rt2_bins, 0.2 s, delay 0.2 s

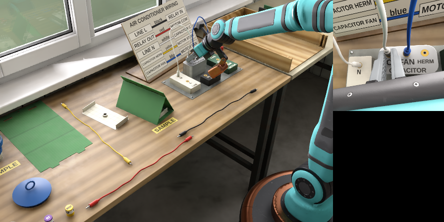R 708 -156 83, 68 -1 -74, -1 -100 1, 10. Base. Camera -52 1072 885, 47 -65 -60, -81 -58 0

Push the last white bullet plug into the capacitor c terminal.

0 127 128 129 128 128 128 206 128 128 128
